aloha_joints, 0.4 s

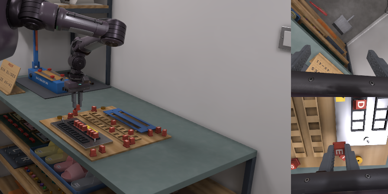R joints 56 71 -84 115 -70 -21 81, 349 -300 94, 0 -1 -100, -76 66 0, 19. L joints -28 130 30 112 -72 30 137, 442 320 364, 0 0 -100, 0 100 0, 110. Torso joints 886. Base. Camera -1255 -801 683, 95 10 -31, 13 -99 5
[-0.489, 2.265, 0.531, 1.949, -1.257, 0.525, 2.384, 1.00, 0.970, 1.241, -1.461, 2.010, -1.221, -0.368, 1.409, 0.17, 0.886, 0.000, 0.000, 0.000]

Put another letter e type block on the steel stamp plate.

[-0.496, 2.271, 0.532, 1.942, -1.254, 0.526, 2.383, 1.00, 0.857, 1.399, -1.502, 2.181, -1.087, -0.454, 1.429, 0.00, 0.886, 0.000, 0.000, 0.000]
